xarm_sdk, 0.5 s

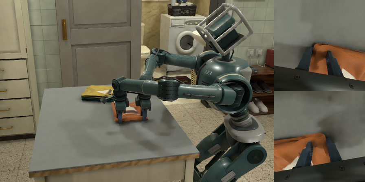R 432 42 17, 3 -19 -98, -19 96 -19, 34. L 556 71 18, 4 -19 -98, 19 -96 19, 34. Base. Camera 466 1468 709, 0 -93 -36, -100 0 1
right.set_servo_cartesian([431.8, 41.5, 17.3, -169.1, -0.4, -168.9])
right.set_gripper_position(261)
left.set_servo_cartesian([555.7, 71.2, 17.6, 168.8, 0.2, 11.4])
left.set_gripper_position(262)
base.move(0.0, 0.0, 0.0)

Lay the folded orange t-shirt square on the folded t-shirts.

right.set_servo_cartesian([432.6, 36.6, 16.7, -165.3, -0.4, -168.9])
right.set_gripper_position(166)
left.set_servo_cartesian([556.9, 66.6, 15.8, 165.1, 0.5, 11.4])
left.set_gripper_position(177)
